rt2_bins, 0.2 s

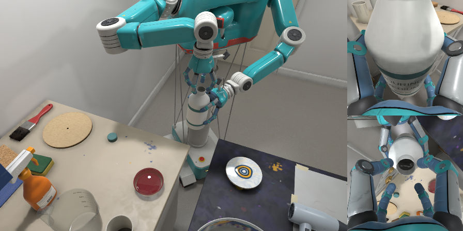R 394 -286 247, 0 0 -100, 64 -77 -1, 54, tips 0 -34 123, 34 0 123, 0 34 123, -34 0 123. L 396 -277 126, 11 -96 -27, -68 -27 68, 102, tips 0 58 123, 58 0 123, 0 -58 124, -58 0 124. Camera 953 -634 760, -64 29 -72, 40 92 2

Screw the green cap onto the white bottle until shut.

0 121 103 145 128 128 132 146 128 128 128 128 128 128 128 128 128 128 128 128 128 128 128 128 128 128 78 128 128 128 128 128 128 128 128 128 128 128 128
